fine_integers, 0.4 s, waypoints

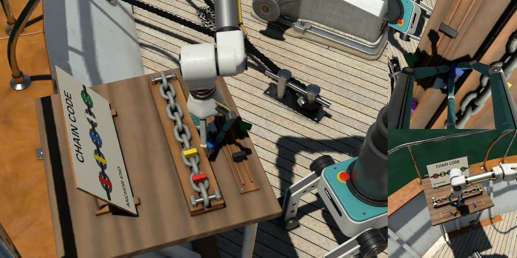R 572 -50 835, -12 1 -99, 99 -7 -12, 25, tips 0 -14 198, 19 8 199, -20 8 199. Base. Camera 882 696 1928, -20 -58 -79, -94 35 -1
57153,-4954,83533,-22312,-20788,1282,2475,0,-1426,19754,1938,811,19882,-1953,788,19891,0,0,0

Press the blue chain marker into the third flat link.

57257,-4964,84801,-22310,-20787,1281,1000,0,-946,19628,377,233,19438,-355,379,19391,5,-7,-1
